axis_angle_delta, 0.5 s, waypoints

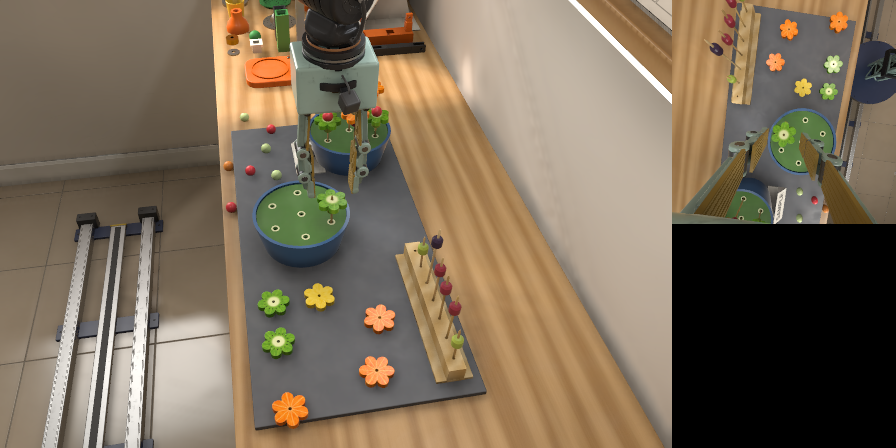R 662 404 978, -1 0 -100, -100 0 1, 62. Camera 534 -356 1648, 12 69 -71, 99 -17 1

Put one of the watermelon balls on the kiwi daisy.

position: -3.2 5.4 0.4; rotation: -0.79 -0.62 -0.06 0.5; gripper: 3.5
